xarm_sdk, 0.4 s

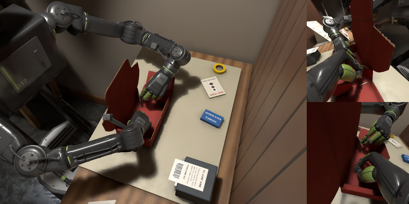R 437 103 27, -40 1 -92, -6 100 3, 0, tips 13 57 115, 23 52 122, 9 77 121, -10 43 57, -22 42 51. L 413 228 67, -42 -28 -86, -18 96 -22, 0, tips 14 -39 124, 23 -47 125, 7 -49 125, -10 -41 60, -21 -40 55. Base. Camera 809 -256 895, -34 47 -81, 84 54 -3
right.set_servo_cartesian([437.1, 103.1, 27.3, 178.0, -23.5, -175.9])
right.set_gripper_position(0)
right.move_thumb(13.1, 56.8, 115.2)
right.move_index(22.5, 52.2, 122.5)
right.move_middle(8.7, 77.3, 121.1)
right.move_ring(-9.8, 42.8, 56.5)
right.move_little(-21.9, 41.6, 51.2)
left.set_servo_cartesian([412.8, 228.0, 67.4, -165.5, -27.0, -176.3])
left.set_gripper_position(0)
left.move_thumb(14.2, -39.4, 123.9)
left.move_index(23.4, -47.0, 124.5)
left.move_middle(6.5, -49.3, 124.9)
left.move_ring(-10.1, -41.5, 60.4)
left.move_little(-21.2, -40.0, 55.0)
base.move(0.0, 0.0, 0.0)

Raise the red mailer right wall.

right.set_servo_cartesian([436.8, 98.6, 14.1, 180.2, -23.8, -177.0])
right.set_gripper_position(236)
right.move_thumb(14.9, 35.6, 123.0)
right.move_index(24.5, 60.5, 125.8)
right.move_middle(6.0, 94.2, 125.1)
right.move_ring(-10.4, 43.5, 56.0)
right.move_little(-21.3, 41.4, 50.8)
left.set_servo_cartesian([427.5, 254.0, 105.9, -166.1, -22.1, -174.7])
left.set_gripper_position(198)
left.move_thumb(14.2, -25.0, 123.7)
left.move_index(24.6, -66.8, 125.8)
left.move_middle(6.5, -64.9, 124.8)
left.move_ring(-10.1, -40.2, 65.9)
left.move_little(-21.2, -39.0, 59.2)
base.move(0.0, -0.2, 0.0)
